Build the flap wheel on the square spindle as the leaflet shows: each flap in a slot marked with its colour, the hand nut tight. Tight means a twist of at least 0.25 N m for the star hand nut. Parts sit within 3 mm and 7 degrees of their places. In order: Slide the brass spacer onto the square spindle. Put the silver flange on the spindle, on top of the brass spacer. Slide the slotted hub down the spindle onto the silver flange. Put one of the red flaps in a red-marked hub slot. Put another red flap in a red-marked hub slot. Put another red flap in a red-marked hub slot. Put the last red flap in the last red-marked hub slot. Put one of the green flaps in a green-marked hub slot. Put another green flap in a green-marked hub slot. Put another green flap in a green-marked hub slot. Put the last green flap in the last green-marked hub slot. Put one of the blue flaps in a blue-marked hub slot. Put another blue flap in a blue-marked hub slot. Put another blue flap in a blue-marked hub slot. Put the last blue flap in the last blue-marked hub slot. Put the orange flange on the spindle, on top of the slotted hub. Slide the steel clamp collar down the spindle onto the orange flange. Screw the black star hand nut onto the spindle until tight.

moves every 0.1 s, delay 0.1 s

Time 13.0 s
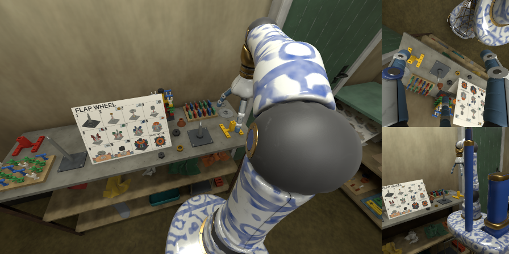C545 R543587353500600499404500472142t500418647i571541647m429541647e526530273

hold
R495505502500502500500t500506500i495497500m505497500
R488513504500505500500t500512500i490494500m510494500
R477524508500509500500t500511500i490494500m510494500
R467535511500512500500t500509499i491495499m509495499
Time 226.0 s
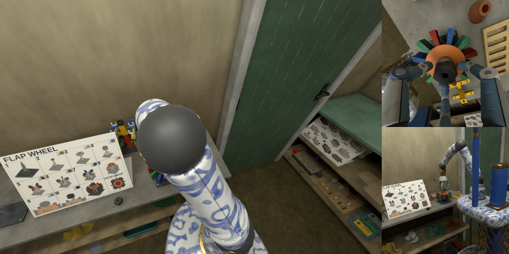C545 R467649345500600500548500588057t500464646i531519646m468518646e492538283

R500500500500445500500
R500500500501445500500
R501500500501445500500
R500500500500445500500
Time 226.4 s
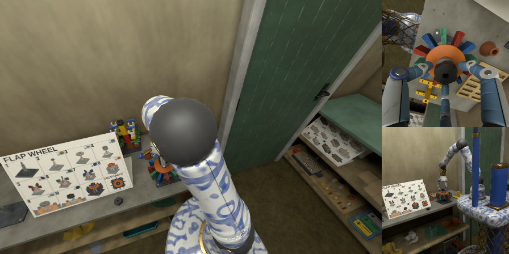C545 R467649344500600500470500595057t500464646i531519646m468518646e496537286

R500499500500445500500
R500499500500445500500
R500500499500445500500
R500500500501445500500
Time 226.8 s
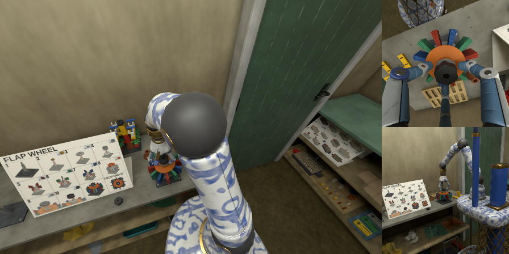C545 R467649344500600500410500544057t500464646i531519646m468518646e499537288

R500500500501445500500
R500500500501445499500e502500502
R500500500500445499500
R500500500500445500500
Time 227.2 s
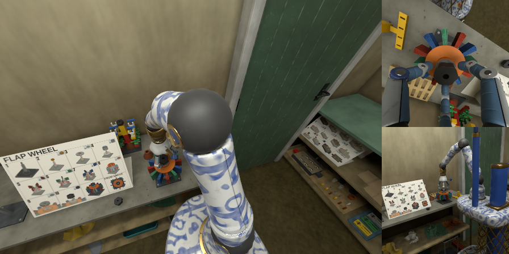C545 R467650344500600500406500466057t500464646i531519646m468518646e502536290

R501500500500446500500t500502500i498498500m502499500
R501500500501452500500t500508500i493496500m506496500
R500499500501461500500t500511500i490494500m510495500
R500499500500478500500t500510500i491495500m510495500
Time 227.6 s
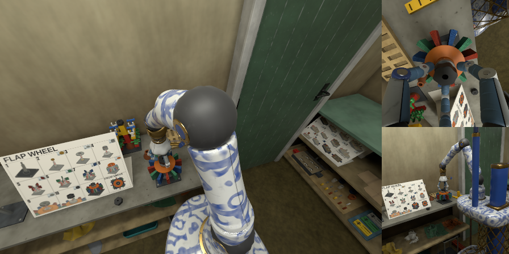C545 R468650344500600500453500412049t500468646i528516646m471516646e504536292

R500500500500496500500t500502499i496498499m504498499
R500500499500516500500t500512494i484490491m518490491
R500500499500532500500t500522489i472484483m529484483
R500500500499544500500t500528485i466482477m534480477
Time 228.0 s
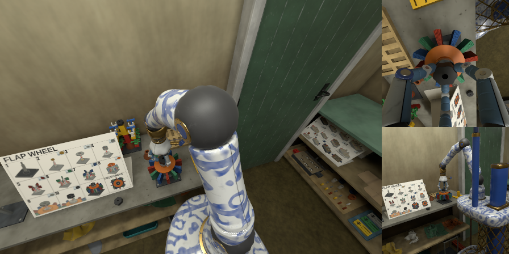C545 R467650344500600500451500413041t500472646i524513646m475515646e504536292

R500499500499551500500t500527486i467483478m533480478
R501499500500554500500i467483479m532480479e493500494
R501499500500554500500t500526487
R500499500500554500500m532479479
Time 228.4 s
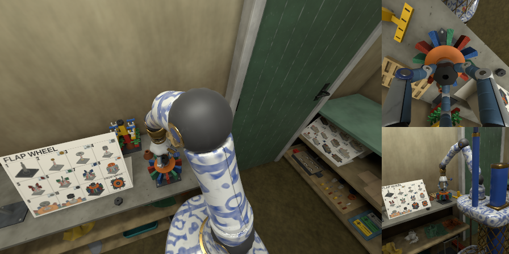C545 R468650344500600500405500469039t500473645i524513646m476515645e502536290

R501499500500555500500
R501499500500554501500
R501499501499554501500
R501499501499554500500i466483478m531478479e491502494
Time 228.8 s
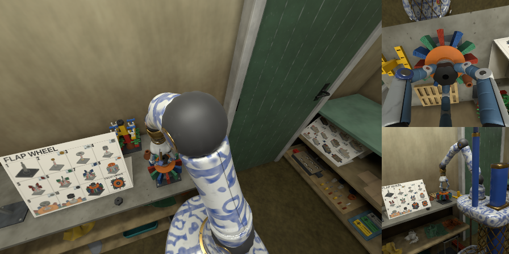C545 R467650344500600500411500545039t500474645i524513646m476515645e500537289

R501499501500555500500
R501498501500555500500
R502498501499555500500
R502499501499554500500
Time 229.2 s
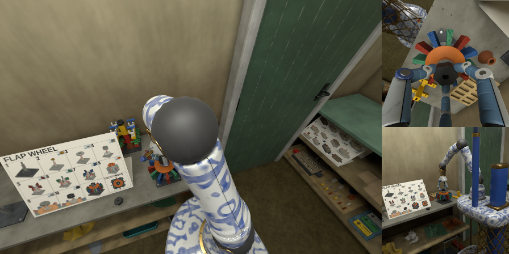C545 R467650344500600500471500596039t500473645i524513646m476515645e497537286

R502499501500554500500i465484478
R502498500500554500500e490502491
R502498500500555500500
R503499500500555500500
